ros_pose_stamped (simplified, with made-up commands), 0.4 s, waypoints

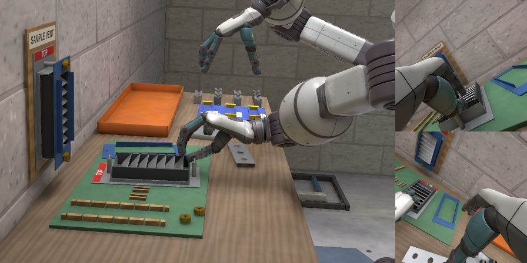R 700 -17 258, 0 0 -100, 100 0 0, 119, tips 21 -14 152, 30 130 154, 6 130 155. L 800 176 69, 70 5 -71, -71 -4 -70, 10, tips 21 -43 153, 30 -73 154, 6 -73 154. Base. Camera 757 1595 512, 1 -96 -26, -100 -3 5
right_pose: {position: {x: 0.7003, y: -0.0166, z: 0.2583}, orientation: {x: -0.707, y: -0.707, z: 0.000, w: 0.000}}
right_gripper: {position: 0.1190}
right_thumb: {thumb_x: 0.0213, thumb_y: -0.0135, thumb_z: 0.1519}
right_index: {index_x: 0.0300, index_y: 0.1296, index_z: 0.1536}
right_middle: {middle_x: 0.0057, middle_y: 0.1303, middle_z: 0.1545}
left_pose: {position: {x: 0.8001, y: 0.1759, z: 0.0688}, orientation: {x: -0.674, y: 0.633, z: -0.259, w: 0.279}}
left_gripper: {position: 0.0095}
left_thumb: {thumb_x: 0.0214, thumb_y: -0.0429, thumb_z: 0.1530}
left_index: {index_x: 0.0298, index_y: -0.0730, index_z: 0.1545}
left_middle: {middle_x: 0.0061, middle_y: -0.0727, middle_z: 0.1539}
base: {forward: 0.0000, left: 0.0000, turn_left: 0.000}

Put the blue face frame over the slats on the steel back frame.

right_pose: {position: {x: 0.7041, y: -0.0157, z: 0.2539}, orientation: {x: -0.692, y: -0.722, z: 0.000, w: 0.000}}
left_pose: {position: {x: 0.7953, y: 0.1763, z: 0.0810}, orientation: {x: -0.672, y: 0.635, z: -0.260, w: 0.278}}
left_gripper: {position: 0.0118}
left_thumb: {thumb_x: 0.0214, thumb_y: -0.0411, thumb_z: 0.1529}
left_index: {index_x: 0.0299, index_y: -0.0750, index_z: 0.1545}
left_middle: {middle_x: 0.0060, middle_y: -0.0746, middle_z: 0.1539}
